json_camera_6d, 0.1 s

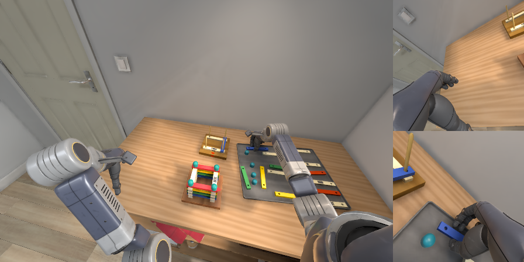R 323 89 840, 0 77 64, 6 -63 77, 24, tips 15 27 125, 24 67 126, 6 66 126, -10 40 66, -22 39 59. L -243 142 492, 0 77 64, 13 63 -76, 96, tips 15 12 123, 21 -106 124, 4 -106 125, -13 -107 122, -28 -104 102. Base. Camera 626, 0 -77 -64
{"right": {"position": [0.323, 0.089, 0.840], "rotation": [-0.998, -0.034, 0.048, 0.059, -0.635, 0.770], "gripper": 0.024, "thumb": [0.015, 0.027, 0.125], "index": [0.024, 0.067, 0.126], "middle": [0.006, 0.066, 0.126], "ring": [-0.010, 0.040, 0.066], "little": [-0.022, 0.039, 0.059]}, "left": {"position": [-0.243, 0.142, 0.492], "rotation": [0.992, -0.079, 0.100, 0.127, 0.632, -0.765], "gripper": 0.096, "thumb": [0.015, 0.012, 0.123], "index": [0.021, -0.106, 0.124], "middle": [0.004, -0.106, 0.125], "ring": [-0.013, -0.107, 0.122], "little": [-0.028, -0.104, 0.102]}, "base": [0.000, 0.000, 0.000]}

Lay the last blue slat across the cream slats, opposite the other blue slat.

{"right": {"position": [0.323, 0.093, 0.842], "rotation": [-0.998, -0.035, 0.048, 0.059, -0.635, 0.770], "gripper": 0.024, "thumb": [0.014, 0.027, 0.125], "index": [0.024, 0.067, 0.126], "middle": [0.006, 0.066, 0.125], "ring": [-0.010, 0.040, 0.066], "little": [-0.021, 0.039, 0.058]}, "left": {"position": [-0.243, 0.142, 0.492], "rotation": [0.992, -0.079, 0.100, 0.127, 0.632, -0.765], "gripper": 0.096, "thumb": [0.015, 0.012, 0.123], "index": [0.021, -0.106, 0.124], "middle": [0.004, -0.106, 0.125], "ring": [-0.013, -0.107, 0.122], "little": [-0.028, -0.104, 0.102]}, "base": [0.000, 0.000, 0.000]}
